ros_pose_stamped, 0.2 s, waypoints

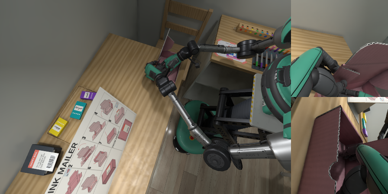R 518 -102 814, 43 -14 -89, 38 92 4, 96, tips 11 -11 122, 21 103 125, 4 107 125, -13 107 121, -26 103 103. L 570 -36 943, 2 -85 -52, -100 -2 0, 8, tips 14 -28 123, 21 -49 125, 5 -52 124, -13 -53 121, -27 -53 109. Base. Camera 472 417 1570, 11 -36 -93, -93 -36 2
right_pose: {position: {x: 0.5184, y: -0.1016, z: 0.8143}, orientation: {x: 0.196, y: 0.952, z: -0.025, w: 0.232}}
right_gripper: {position: 0.0960}
right_thumb: {thumb_x: 0.0109, thumb_y: -0.0111, thumb_z: 0.1218}
right_index: {index_x: 0.0206, index_y: 0.1029, index_z: 0.1251}
right_middle: {middle_x: 0.0041, middle_y: 0.1066, middle_z: 0.1254}
right_ring: {ring_x: -0.0126, ring_y: 0.1067, ring_z: 0.1211}
right_little: {little_x: -0.0265, little_y: 0.1035, little_z: 0.1026}
left_pose: {position: {x: 0.5699, y: -0.0356, z: 0.9431}, orientation: {x: 0.621, y: -0.613, z: 0.349, w: 0.342}}
left_gripper: {position: 0.0075}
left_thumb: {thumb_x: 0.0141, thumb_y: -0.0283, thumb_z: 0.1232}
left_index: {index_x: 0.0211, index_y: -0.0493, index_z: 0.1253}
left_middle: {middle_x: 0.0046, middle_y: -0.0523, middle_z: 0.1244}
left_ring: {ring_x: -0.0126, ring_y: -0.0534, ring_z: 0.1209}
left_little: {little_x: -0.0267, little_y: -0.0525, little_z: 0.1089}
base: {forward: 0.0000, left: 0.0000, turn_left: 0.000}

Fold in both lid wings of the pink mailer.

right_pose: {position: {x: 0.5186, y: -0.1071, z: 0.7986}, orientation: {x: 0.195, y: 0.954, z: -0.027, w: 0.225}}
right_gripper: {position: 0.0857}
right_thumb: {thumb_x: 0.0207, thumb_y: -0.0090, thumb_z: 0.1234}
right_index: {index_x: 0.0229, index_y: 0.0912, index_z: 0.1277}
right_middle: {middle_x: 0.0041, middle_y: 0.1068, middle_z: 0.1254}
right_ring: {ring_x: -0.0126, ring_y: 0.1068, ring_z: 0.1211}
right_little: {little_x: -0.0304, little_y: 0.1066, little_z: 0.1006}
left_pose: {position: {x: 0.5677, y: -0.0077, z: 0.9413}, orientation: {x: 0.625, y: -0.611, z: 0.350, w: 0.339}}
left_gripper: {position: 0.0463}
left_thumb: {thumb_x: 0.0154, thumb_y: -0.0129, thumb_z: 0.1242}
left_index: {index_x: 0.0209, index_y: -0.0777, index_z: 0.1232}
left_middle: {middle_x: 0.0046, middle_y: -0.0710, middle_z: 0.1251}
left_ring: {ring_x: -0.0126, ring_y: -0.0697, ring_z: 0.1213}
left_little: {little_x: -0.0269, little_y: -0.0724, little_z: 0.1094}
base: {forward: 0.0000, left: -0.0004, turn_left: 0.000}
